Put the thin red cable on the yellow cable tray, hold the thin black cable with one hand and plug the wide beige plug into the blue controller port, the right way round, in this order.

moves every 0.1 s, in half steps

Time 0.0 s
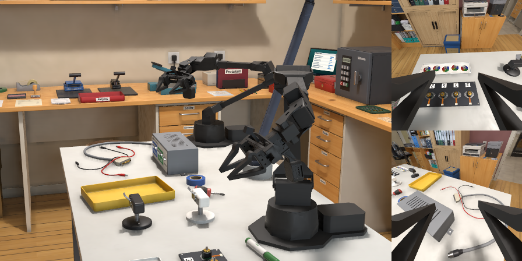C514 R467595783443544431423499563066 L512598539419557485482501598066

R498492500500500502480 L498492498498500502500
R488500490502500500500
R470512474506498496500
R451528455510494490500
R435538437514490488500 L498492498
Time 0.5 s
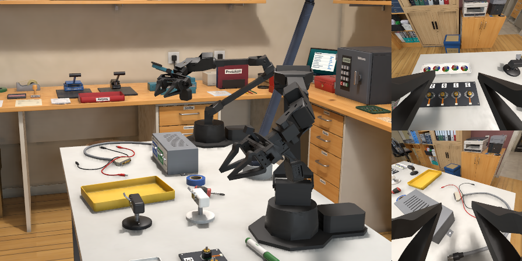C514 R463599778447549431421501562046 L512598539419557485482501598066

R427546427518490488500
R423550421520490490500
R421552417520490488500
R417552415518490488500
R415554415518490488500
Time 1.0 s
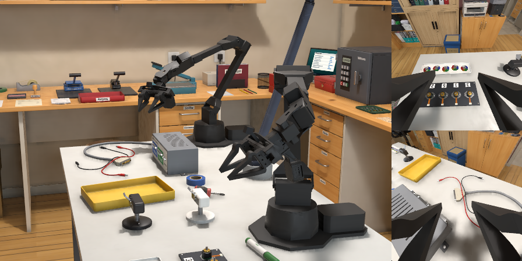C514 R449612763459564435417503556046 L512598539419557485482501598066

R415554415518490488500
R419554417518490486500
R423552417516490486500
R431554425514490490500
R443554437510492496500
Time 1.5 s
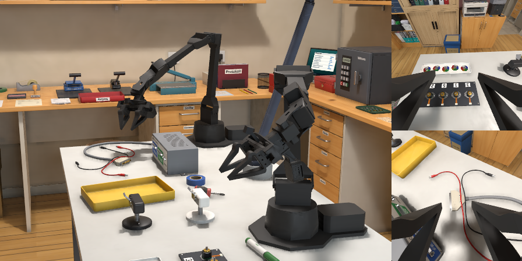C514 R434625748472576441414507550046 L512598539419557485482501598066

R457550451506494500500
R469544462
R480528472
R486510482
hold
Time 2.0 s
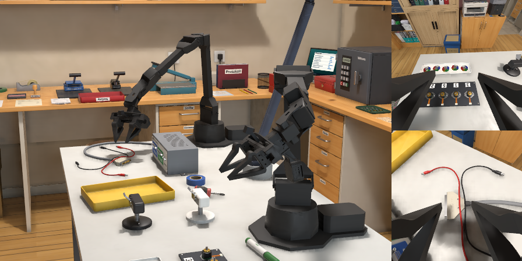C514 R431635743474577443413506549046 L512598539419557485482501598066

hold
hold
R488506486498500504470
R486524480
R484538476
R484542476498502502500
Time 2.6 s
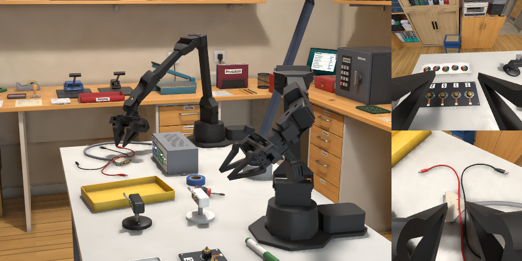C514 R430638742474578443413506548028 L512598539419557485482501598066

R488538480
R494534488498504500500
R496526492498502500500
R500524498
R502518500
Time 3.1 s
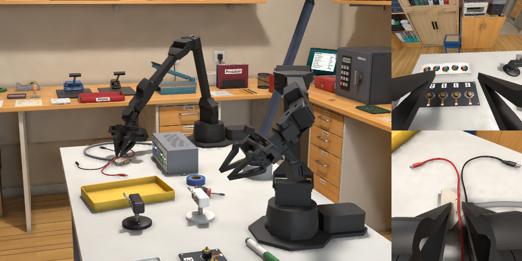C514 R429647739473578443413506549016 L512598539419557485482501598066

hold
hold
hold
R500502500502502500484
hold
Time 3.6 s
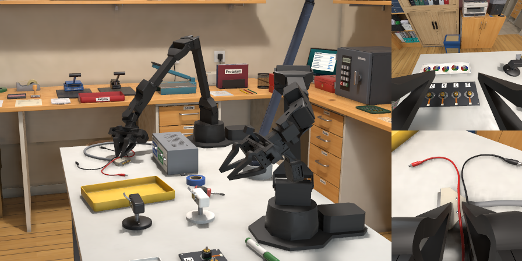C514 R429648739473577442413506549013 L512598539419557485482501598066

hold
hold
R504500496500498500500
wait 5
R500476494498498502500
R494434488494496506500
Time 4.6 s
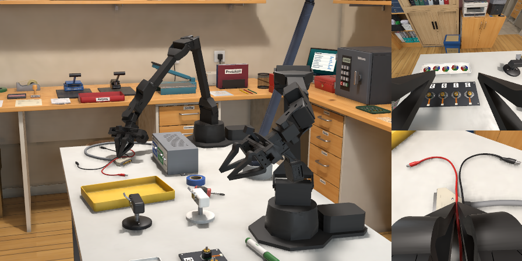C514 R429648740473578443414506550002 L512598539419557485482501598066

R492396482492496508500
R486364478
R490352478492496512500
R498346480494494512500
R504340480494494512500
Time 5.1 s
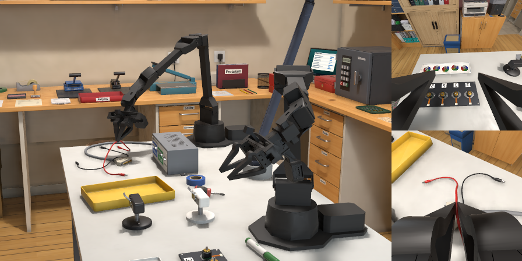C514 R428633738473576441414508551002 L512598539419557485482501598066

R506334478494494512500
R508334470492494512500
R509338456490492512500
R511352436488490510500
R511374414488490510500
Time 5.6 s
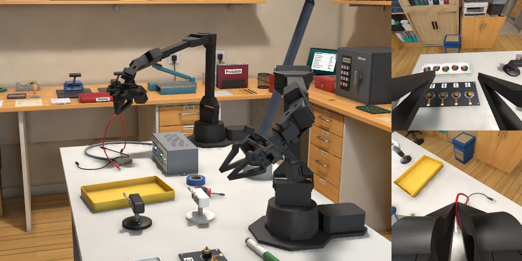C514 R429606733472574438413507548002 L512598539419557485482501598066

R511388398486490510500
R510396388484488510500
R510404380482488510500
R510412372478488512500
R512430364476490512500
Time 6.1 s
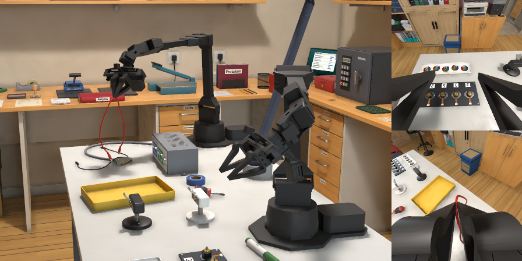C514 R431586710473566429409507541002 L512598539419557485482501598066

R516448358474488514500
R518458358474488514500
R518462358474488516500
R520462358474488516500
R520462358472488514500
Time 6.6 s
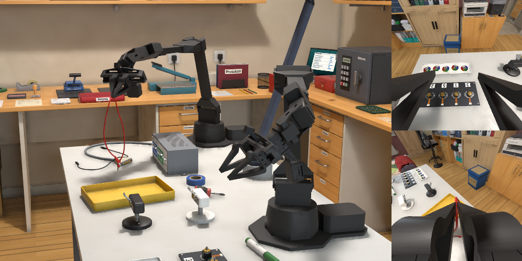C514 R434582682475553419405504532002 L512598539419557485482501598066

R520462360472488512500
R518462362472490512500
R518464372474490512500
R518464384478492510500
R519466406480492510500
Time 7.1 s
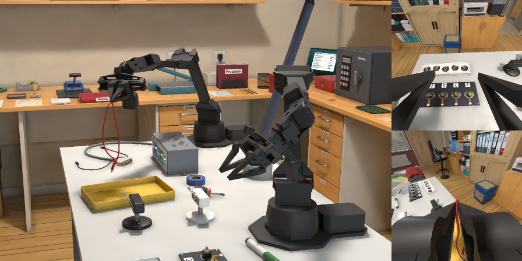C514 R437580655478539411403502525002 L512598539419557485482501598066

R515468428484494508500
R511470452488494506500
hold
hold
R502468498
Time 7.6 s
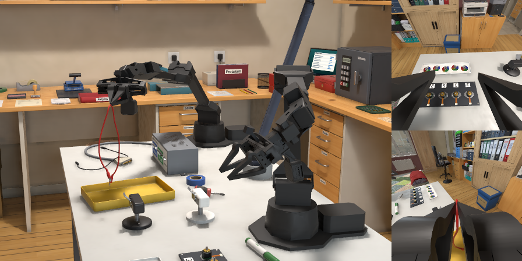C514 R438580645480534408402501521002 L512598539419557485482501598066

hold
hold
hold
hold
hold
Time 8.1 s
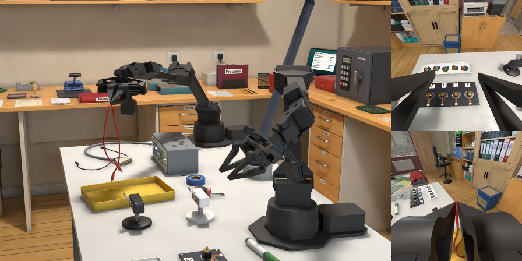C514 R438580645480534408402500521002 L512598539419557485482501598066

hold
hold
hold
hold
hold
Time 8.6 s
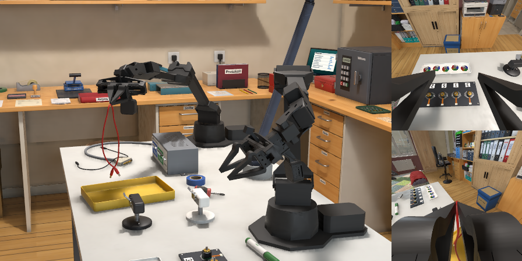C514 R438580645480534408402500521002 L512598539419557485482501598066

hold
hold
hold
hold
hold
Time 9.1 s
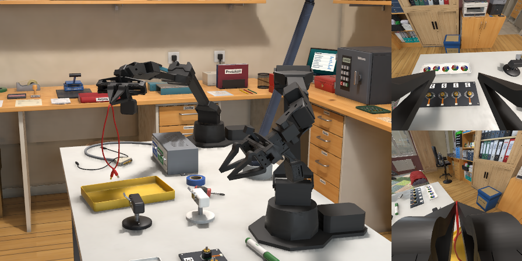C514 R438580645480534408402500521002 L512598539419557485482501598066

hold
hold
hold
hold
hold
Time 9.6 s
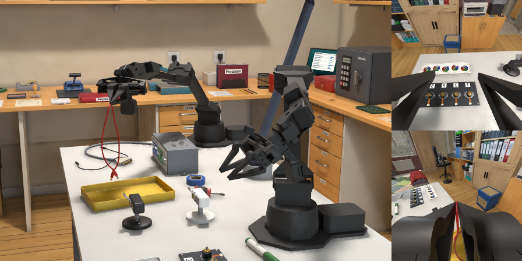C514 R438580645480534408402500521002 L512598539419557485482501598066

hold
hold
hold
R494502496
R484530490496500502500
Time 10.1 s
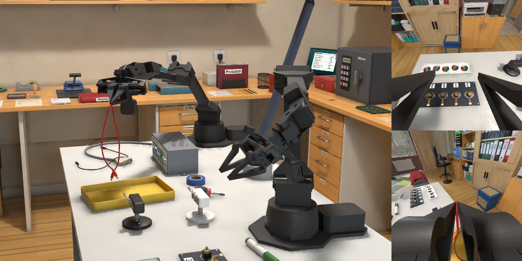C514 R438580645480534408402500521002 L512598539419557485482501598066

R478560484
R476578480498500500500
R490580480502498500500
R510576484508494498500
R538552495516492498500
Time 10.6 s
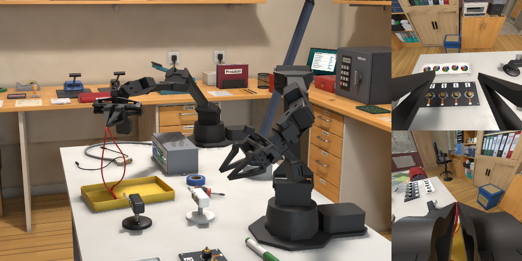C514 R436597641482536409402499519002 L512598539419557485482501598066

R564526507526488498500
R584518515532486498500
R590510521534480500500
R586518523532474502500
R576530525530468502500
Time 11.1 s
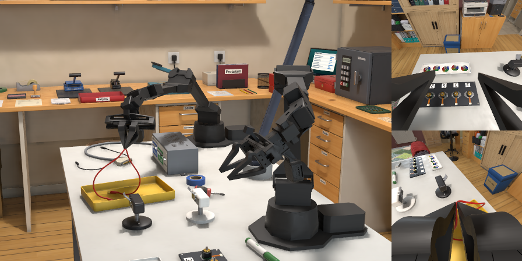C514 R449613643493559419400500509002 L512598539419557485482501598066

R566530523524464504500
R562528519518460504500
R564542519518458502500
R568562521518456500500
R570566521516458500500
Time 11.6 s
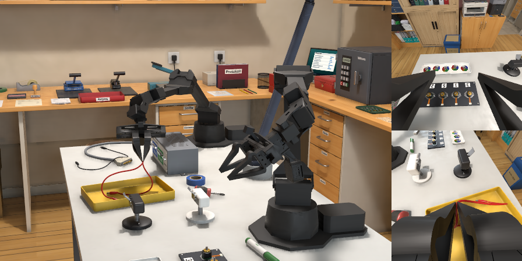C514 R461625647512572432402499481002 L512598539419557485482501598066

R568570519512460500500
R558574513508468500500
R546578507506476502500
R526570500504486504500
R510554492500492506500
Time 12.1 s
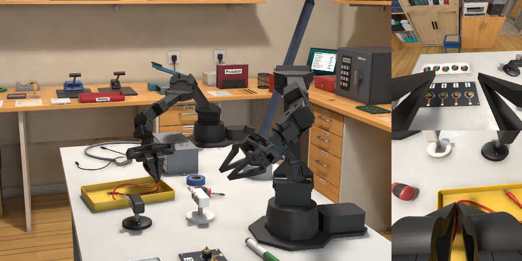C514 R472642650525577442408500460002 L512598539419557485482501598066

R500528490
hold
hold
hold
hold
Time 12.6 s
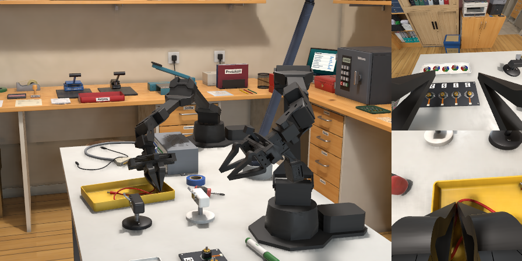C514 R472648650526578443409500458002 L512598539419557485482501598066

hold
hold
hold
hold
hold
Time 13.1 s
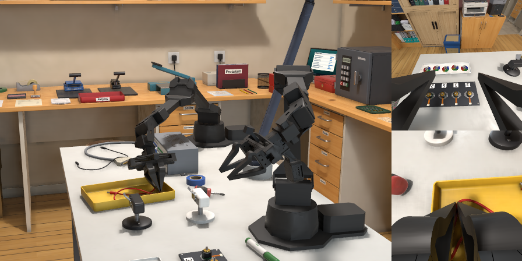C514 R472648650526578443409500458002 L512598539419557485482501598066

R496476490494500502515
hold
hold
R496478492
hold
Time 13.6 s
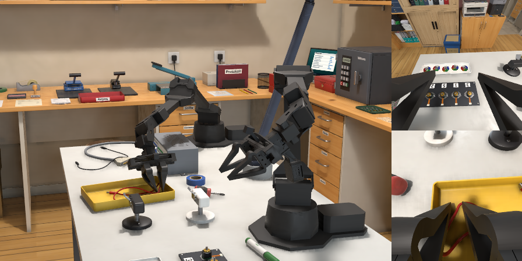C514 R472648650526578443409499458017 L512598539419557485482501598066

hold
R496476492
R496444494
R492400498492502502500
R484372510490506502500
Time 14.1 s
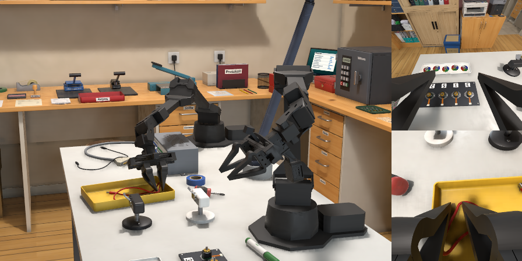C514 R472648651526579444409501458017 L512598539419557485482501598066

R470356524488512504500
R449370549490522504500
R427406571494534504500
R413434589496542502500
R407446597494546504500
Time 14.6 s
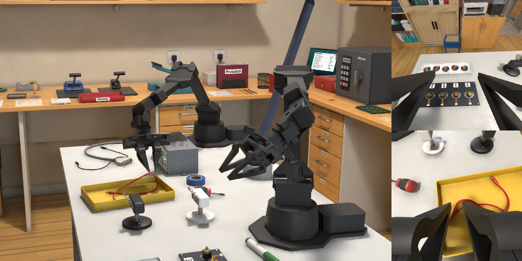C514 R466635659519579442405501470017 L512598539419557485482501598066

R409450601494546504500
R411452603496546504500
R415454603496544504500
R413458601496544504500
R411458601496544506500
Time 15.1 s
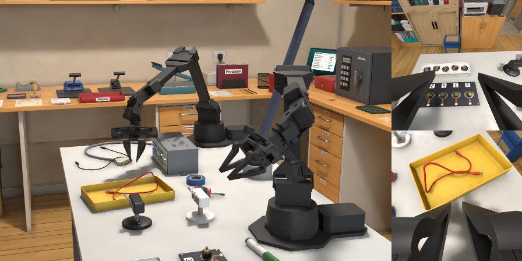C514 R449634680501581441400502501017 L512598539419557485482501598066

R409460603496546506500
R409460605498544506500
R409460605498544506500
R409462605498544506500
R412462607498544506500
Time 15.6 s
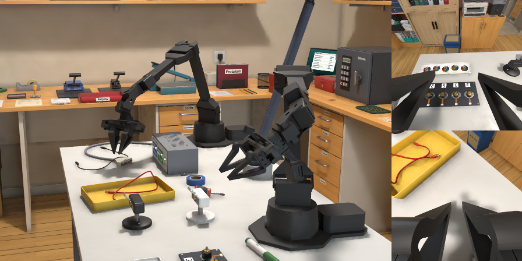C514 R431633704481582447406501535017 L512598539419557485482501598066

R413466603498542506500
R419474597498540508500
R435496577498532506500
R455522553500522504500
R474524526500510502500
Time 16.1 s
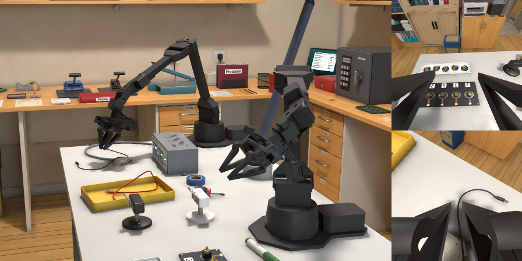C514 R417636723468583455418500558017 L512598539419557485482501598066

R488518510
hold
hold
R490504484496502502503
R486516468496502504500
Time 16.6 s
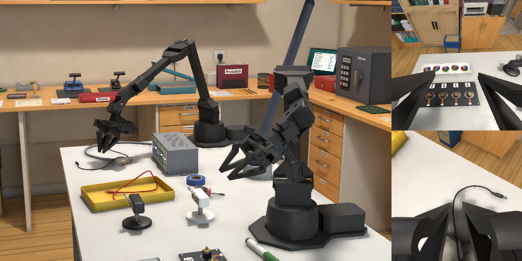C514 R416639724468584456419500559018 L512598539419557485482501598066

R481530456
R481532450
R483530458
R484524470496498506500
R488520484498498504500
